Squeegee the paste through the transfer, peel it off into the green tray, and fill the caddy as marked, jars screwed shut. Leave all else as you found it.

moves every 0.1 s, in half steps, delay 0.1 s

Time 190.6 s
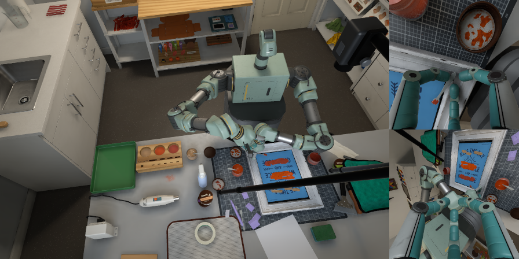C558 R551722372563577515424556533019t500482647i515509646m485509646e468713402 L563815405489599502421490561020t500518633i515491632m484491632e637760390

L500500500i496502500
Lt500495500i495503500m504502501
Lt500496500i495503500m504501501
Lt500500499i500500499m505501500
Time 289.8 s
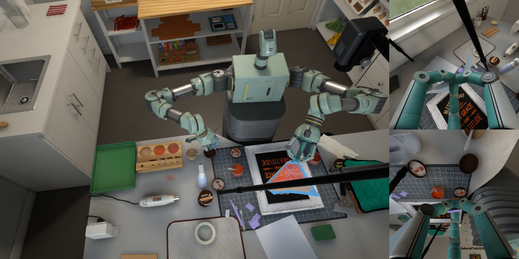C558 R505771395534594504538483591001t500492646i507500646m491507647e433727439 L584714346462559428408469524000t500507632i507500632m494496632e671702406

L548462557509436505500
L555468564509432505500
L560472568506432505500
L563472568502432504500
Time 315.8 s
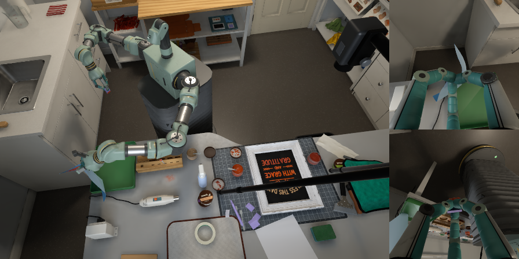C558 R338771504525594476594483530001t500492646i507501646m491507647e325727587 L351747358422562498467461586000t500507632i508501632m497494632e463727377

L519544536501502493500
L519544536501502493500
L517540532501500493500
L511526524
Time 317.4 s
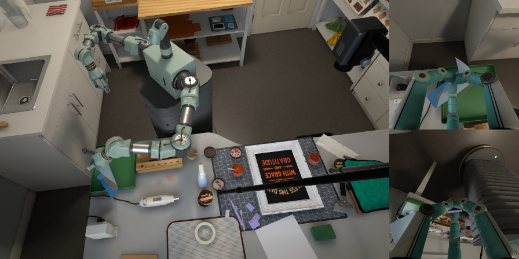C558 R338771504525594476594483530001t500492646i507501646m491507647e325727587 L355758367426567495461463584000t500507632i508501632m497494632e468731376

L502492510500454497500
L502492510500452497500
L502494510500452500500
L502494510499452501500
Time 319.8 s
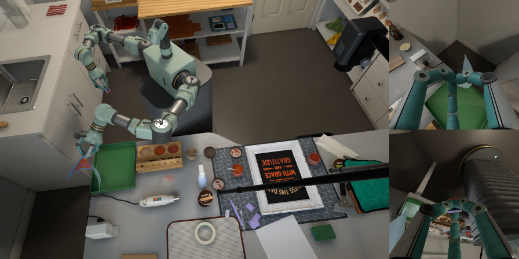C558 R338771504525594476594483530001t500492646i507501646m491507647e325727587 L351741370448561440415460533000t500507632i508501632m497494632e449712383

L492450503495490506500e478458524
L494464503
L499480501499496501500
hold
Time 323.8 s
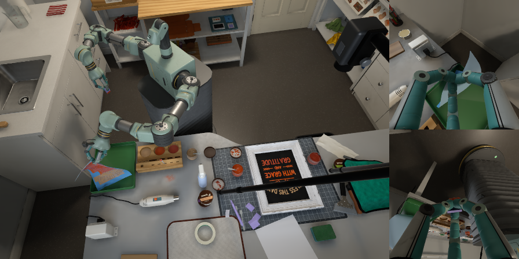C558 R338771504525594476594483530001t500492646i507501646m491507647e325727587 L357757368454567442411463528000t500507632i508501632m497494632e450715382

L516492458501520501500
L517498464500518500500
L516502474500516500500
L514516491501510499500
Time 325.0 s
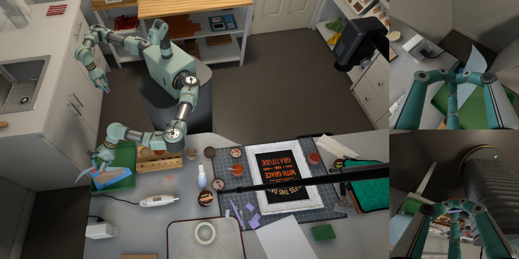C558 R338771504525594476594483530001t500492646i507501646m491507647e325727587 L361763362447569451416464540000t500507632i508501632m497494632e462722378

hold
hold
hold
L499484499500504500500
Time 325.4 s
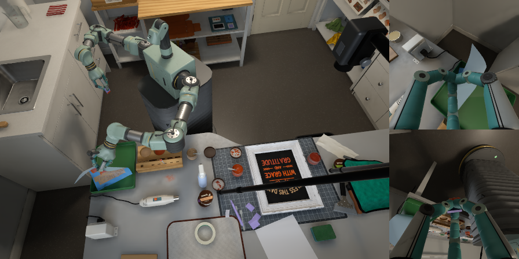C558 R338771504525594476594483530001t500492646i507501646m491507647e325727587 L361764362447569451416464540000t500507632i508501632m497494632e462722378

L494470495499510501500
L490460491497512503500
L490458491497514506500
L488458492497514506500
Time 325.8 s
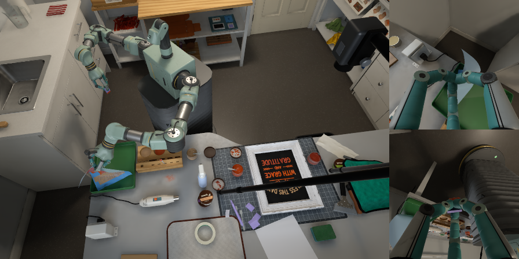C558 R338771504525594476594483530001t500492646i507501646m491507647e325727587 L360759361444568453418463545000t500507632i508501632m496495632e463721378

L490460491497514503500
L490460491497514503500
L490460491497512503500
L490460493497512506500
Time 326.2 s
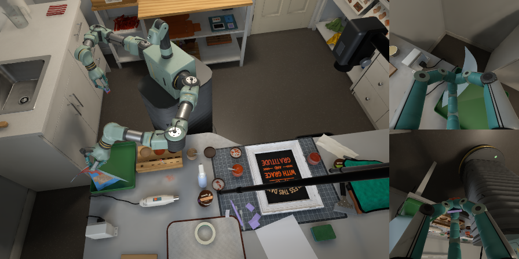C558 R338771504525594476594483530001t500492646i507501646m491507647e325727587 L357752359438566458423462552000t500507632i508501632m496494632e463720378

L491462492496512504500
L496472496
L498484496499504501500
hold
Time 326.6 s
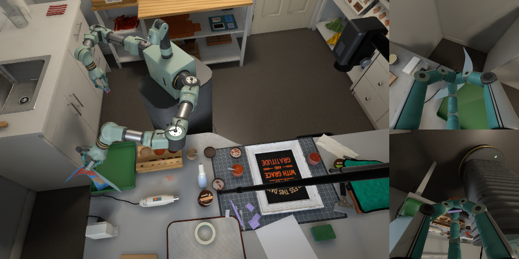C558 R338771504525594476594483530001t500492646i507501646m491507647e325727587 L355746358435564460428462557000t500507632i508501632m497494632e464718378

hold
hold
hold
hold
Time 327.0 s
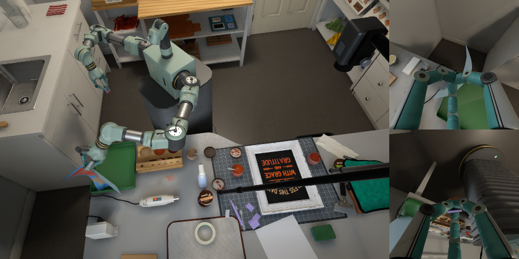C558 R338771504525594476594483530001t500492646i507501646m491507647e325727587 L355746358434564461428461557000t500507632i508501632m497494632e464718378

hold
hold
L505500510500494500500
L508502518500488500500
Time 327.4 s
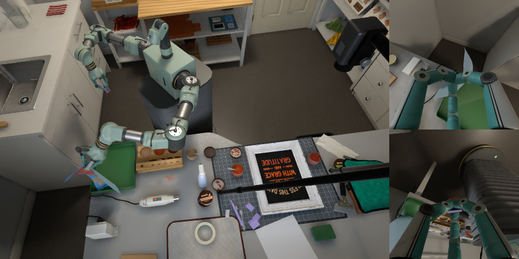C558 R338771504525594476594483530001t500492646i507501646m491507647e325727587 L355746358434564461428461557000t500507632i508501632m496495632e464718378

L508502527500484500500
L508504527500482500500
L507504525500482500500
L507504522500482500500
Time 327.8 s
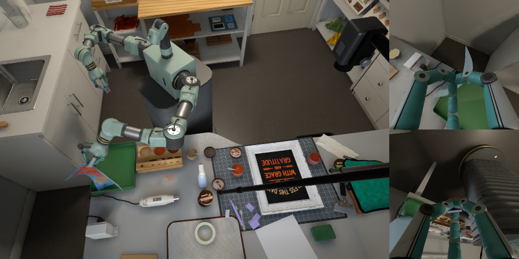C558 R338771504525594476594483530001t500492646i507501646m491507647e325727587 L356747362439564454422461550000t500507632i508501632m496495632e462717378

L508500515
L505498510500494500500
hold
hold
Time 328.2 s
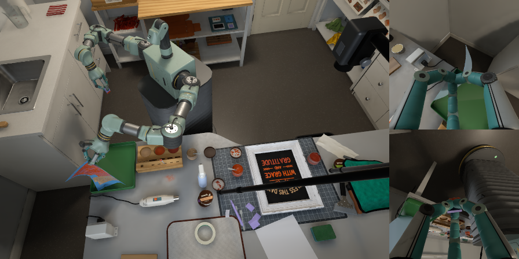C558 R338771504525594476594483530001t500492646i507501646m491507647e325727587 L357748365442564450419462545000t500507632i508501632m496495632e460715379

hold
hold
hold
hold
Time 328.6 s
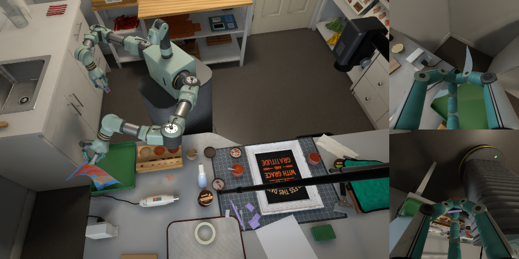C558 R338771504525594476594483530001t500492646i507501646m491507647e325727587 L357748365442564450419462544000t500507632i508501632m496495632e460715379

L506506505500498500500
L508514510
L508520512501498499500
L508520510503498497500
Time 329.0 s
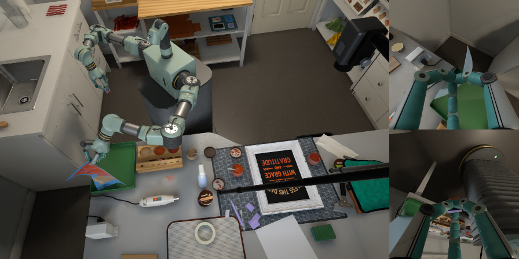C558 R338771504525594476594483530001t500492646i507501646m491507647e325727587 L357750366443565450419462544000t500507632i508501632m496495632e460716379

L509520505
L509522502501500499500
L511522499501502499500
L510520498
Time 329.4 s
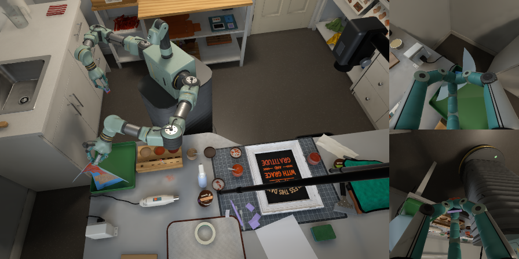C558 R338771504525594476594483530001t500492646i507501646m491507647e325727587 L358754366444566450418462543000t500507632i508501632m496495632e460717379

L508514500501502499500
hold
L503500500
hold
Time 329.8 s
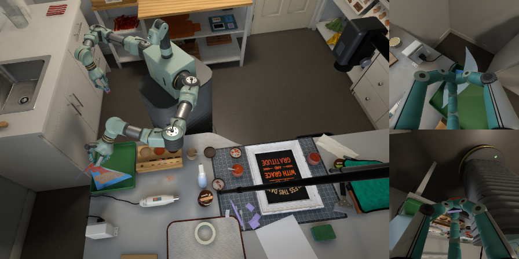C558 R338771504525594476594483530001t500492646i507501646m491507647e325727587 L359757366444567451418463544000t500507632i508501632m496495632e461719378

hold
hold
hold
hold
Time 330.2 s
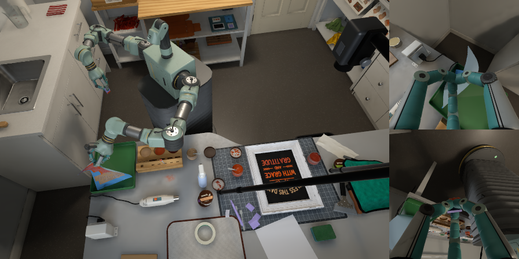C558 R338771504525594476594483530001t500492646i507501646m491507647e325727587 L359757366444567451418463543000t500507632i508501632m496495632e461719378

L514508518501500499500
L526522534504502496500
L533530547505502494500
L533532547505502494500
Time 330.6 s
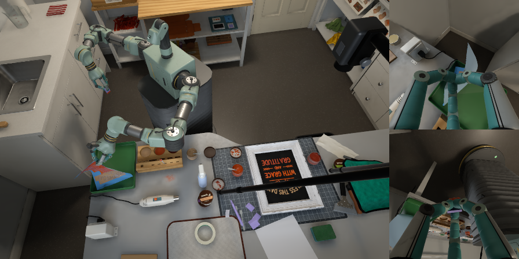C558 R338771504525594476594483530001t500492646i507501646m491507647e325727587 L362759370445568453418463543000t500507632i508501632m496495632e462719378

L533532547505502494500
L533534547507502493500
L533534547507502493500
L532534548507502493500
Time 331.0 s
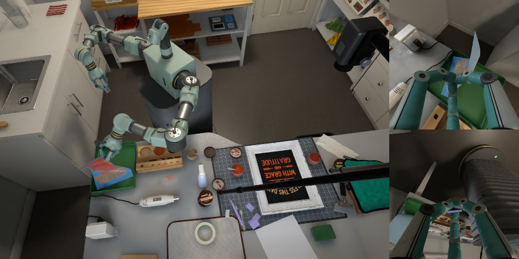C558 R338771504525594476594483530001t500492646i507501646m491507647e325727587 L367766378447572456417465543000t500507632i508501632m496495632e464721377

L531534547505502494500
L528534547505502494500e494504500
L525536547507502493500
L524536548507502490500
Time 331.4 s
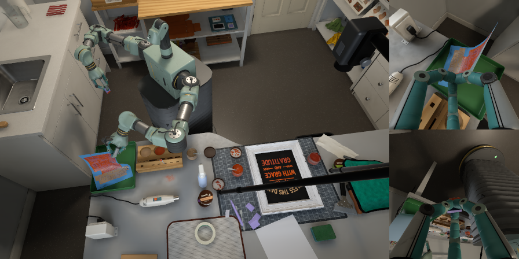C558 R338771504525594476594483530001t500492646i507501646m491507647e325727587 L373773387449576459416467543000t500507632i508501632m496495632e464722377

L521538549508502488500
L518538546508500488500
L514540547509500490500
L514542547509500490500
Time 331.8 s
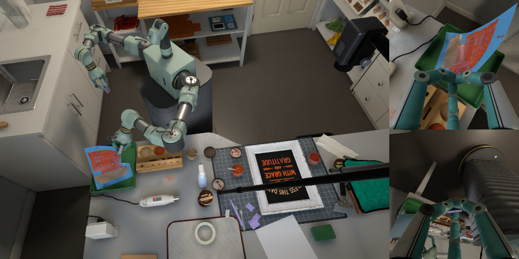C558 R338771504525594476594483530001t500492646i507501646m491507647e325727587 L376780395454581463414471542000t500507632i508501632m496495632e461723378

L515542549509500490500
L515542549509500490500
L515542546508500491500
L515542546508500491500
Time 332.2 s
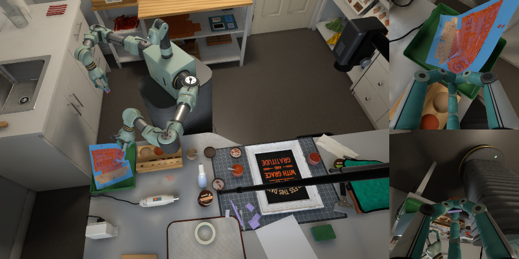C558 R338771504525594476594483530001t500492646i507501646m491507647e325727587 L378788404460586468412474540000t500507632i508501632m496495632e456726378

L513540545507500490500
L513536542507500490500
L510526531507500493500
L506514517
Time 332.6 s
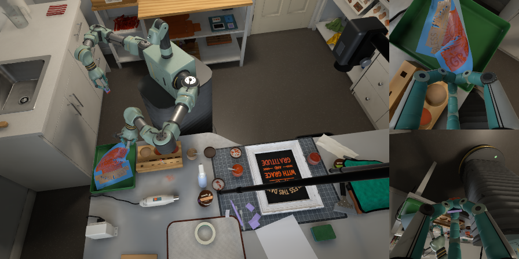C558 R338771504525594476594483530001t500492646i507501646m491507647e325727587 L380796412465589471411477539000t500507632i508501632m496495632e450730380

hold
hold
hold
hold
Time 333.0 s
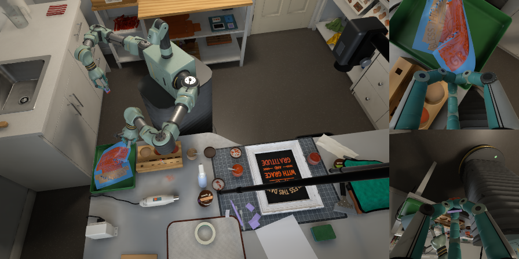C558 R338771504525594476594483530001t500492646i507501646m491507647e325727587 L381797414466590473411478539000t500507632i508501632m496495632e449731380

hold
hold
hold
hold
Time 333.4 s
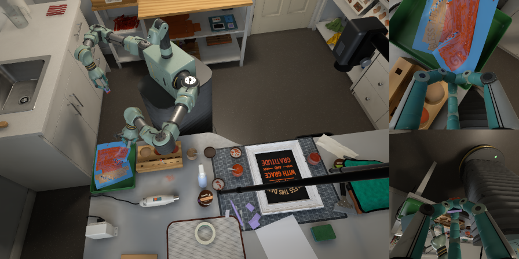C558 R338771504525594476594483530001t500492646i507501646m491507647e325727587 L381797413466590473411478539000t500507632i508501632m496495632e449731380

L488500510501494499500
L471504520503488497500
L459508527504484496500
L456508528504484496500
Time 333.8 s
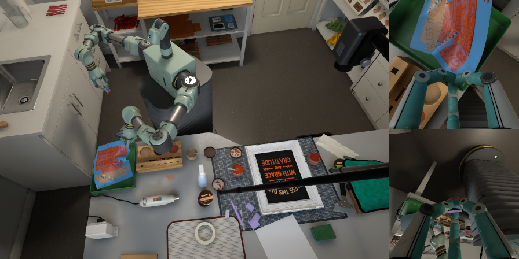C558 R338771504525594476594483530001t500492646i507501646m491507647e325727587 L378798415468591472409478535000t500507632i507501632m496495632e445731381

L457508529504482496500
L459508527503482497500
L462510524504482498500
L466514523504486498500
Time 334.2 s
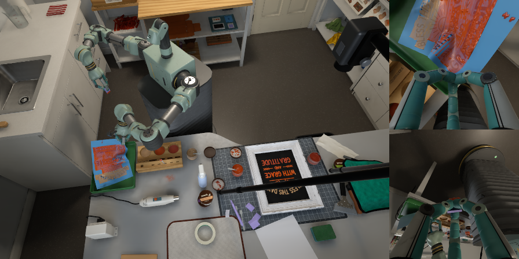C558 R338771504525594476594483530001t500492646i507501646m491507647e325727587 L369800420474592471405480524000t500507632i508500632m496495632e434733387

L473522521506488497500
L481528518504492496500
L485530513503494497500
L489530512503496497500
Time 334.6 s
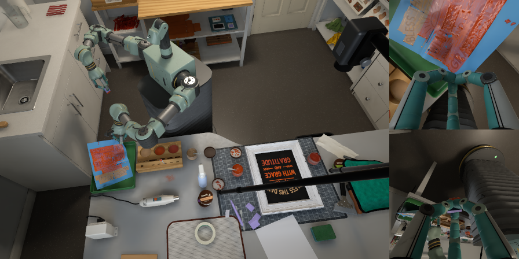C558 R338771504525594476594483530001t500492646i507501646m491507647e325727587 L364804424478593472403482516000t500507632i508500632m496494632e427736391

L493522507
L499510504
hold
hold
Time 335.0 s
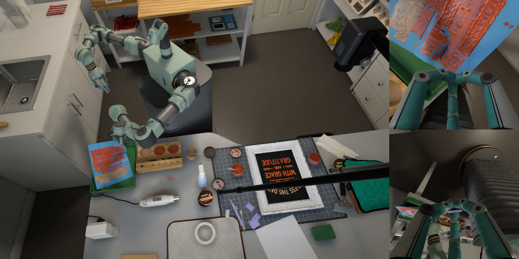C558 R338771504525594476594483530001t500492646i507501646m491507647e325727587 L363808425480594473403483515000t500507632i508500632m496494632e424739393

hold
hold
hold
L502476477497502506500
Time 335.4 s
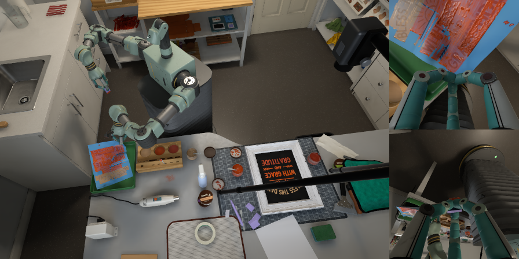C558 R338771504525594476594483530001t500492646i507501646m491507647e325727587 L363808425479594473403483515000t500507632i508500632m496494632e424739393

L502456456492506509500
L501438439488508513500
L501436436488510513500
L501436436488510513500
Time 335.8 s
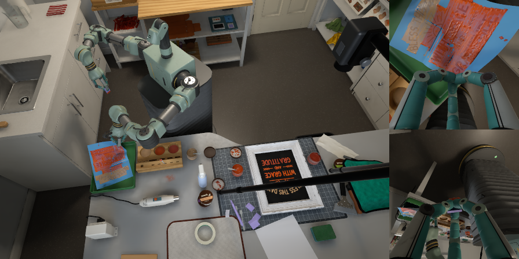C558 R338771504525594476594483530001t500492646i507501646m491507647e325727587 L363801418473591469404479519000t500507632i508500632m496494632e428735390

L500436438486510512500
L500436438486508512500
L500436438486508512500
L503438438486508512500
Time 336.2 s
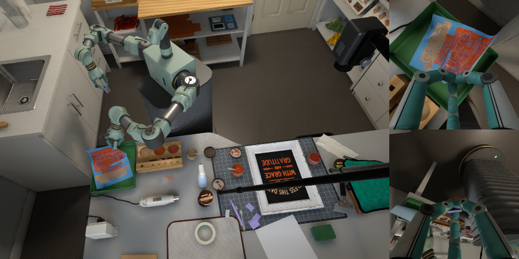C558 R338771504525594476594483530001t500492646i507501646m491507647e325727587 L362789406465586464407473527000t500507632i508500632m496495632e437728385

L503436438486508512500
L501438436486508512500
L498436436485508513500
L497440438486510512500
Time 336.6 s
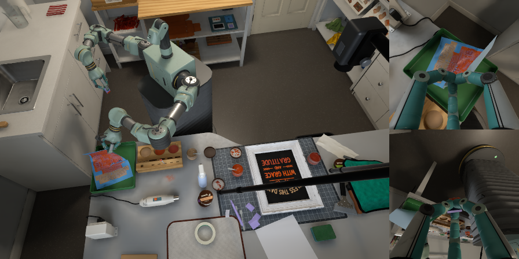C558 R338771504525594476594483530001t500492646i507501646m491507647e325727587 L361778395457580459411469534000t500507632i508500632m496495632e445723382

L497442441489510512500
L496444442492510509500
L496444442493510510500
L495444444493512510500
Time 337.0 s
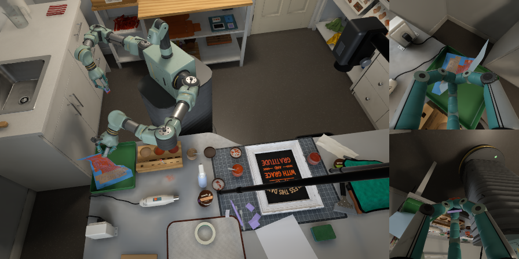C558 R338771504525594476594483530001t500492646i507501646m491507647e325727587 L360768384449574457416466541000t500507632i508500632m496495632e453720380

L493446442493512510500
L493446445492512509500
L492446444492510509500
L493446445492510509500
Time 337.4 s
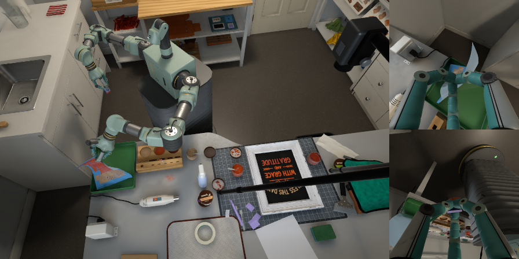C558 R338771504525594476594483530001t500492646i507501646m491507647e325727587 L358758373442569458421463549000t500507632i508500632m496495632e460719378

L493448445493510510500
L495454449495510509500
L495462455496508504500
L495470461499506501500
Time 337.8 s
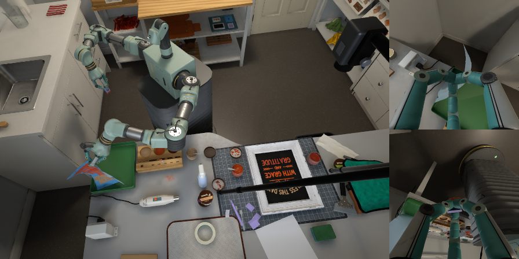C558 R338771504525594476594483530001t500492646i507501646m491507647e325727587 L356750364436565459426461555000t500507632i507500632m496495632e464719378

L494474468500506500500
L496484480
L501490490
hold
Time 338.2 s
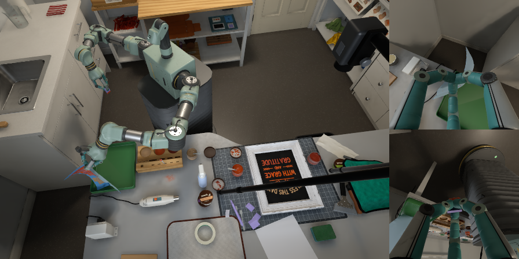C558 R338771504525594476594483530001t500492646i507501646m491507647e325727587 L355746358434565461428462557000t500507632i507500632m496495632e464718378

L503496500
hold
hold
hold
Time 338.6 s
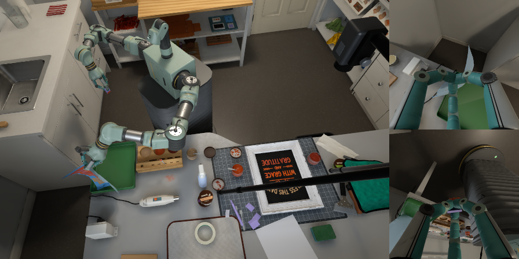C558 R338771504525594476594483530001t500492646i507501646m491507647e325727587 L355746358434564461428462558000t500507632i507500632m496495632e464718378

hold
hold
L505506507
L508512512500498500500
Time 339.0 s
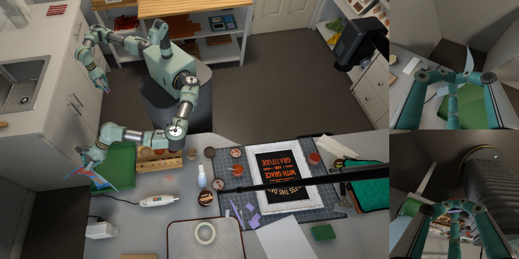C558 R338771504525594476594483530001t500492646i507501646m491507647e325727587 L355746358434564461428462558000t500507632i507500632m496495632e464718378

L511518518501498499500
L511518518501498499500
L511520515501498499500
L510522509501498499500
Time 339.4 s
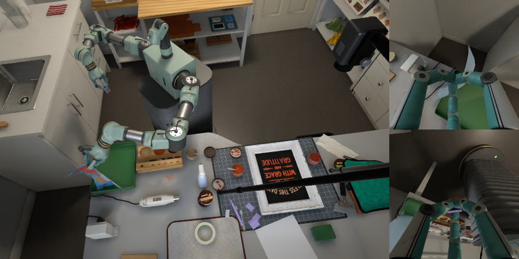C558 R338771504525594476594483530001t500492646i507501646m491507647e325727587 L356750361435565460427462557000t500507632i507500632m496495632e465719378

L510524504
L509526502501500499500
L510524501
L509522502501500499500
